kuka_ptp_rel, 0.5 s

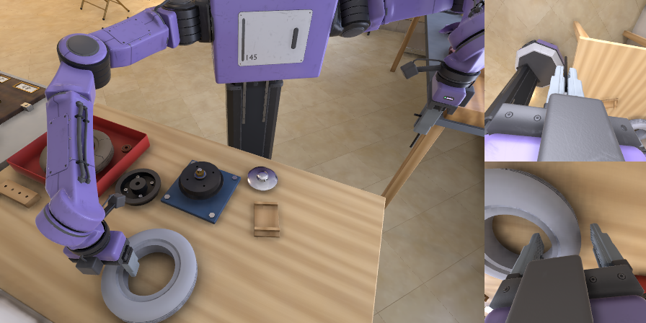R joints 94 49 64 60 -51 -85 44, 601 -435 44, 0 0 -100, -21 -98 0, 75. L joints 137 67 52 116 -38 -108 133, 441 299 227, 0 0 -100, 83 -56 0, 8. Torso joints 712. Base. Camera 872 -207 637, -67 12 -73, 15 99 2

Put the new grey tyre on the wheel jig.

R: PTP_REL {A1 -0.16, A2 -0.24, A3 -0.10, A4 -0.43, A5 0.15, A6 0.15, A7 -0.28}
L: PTP_REL {A1 -0.06, A2 -0.12, A3 0.02, A4 -0.09, A5 0.01, A6 0.05, A7 -0.03}
L: GRIP(0.0)
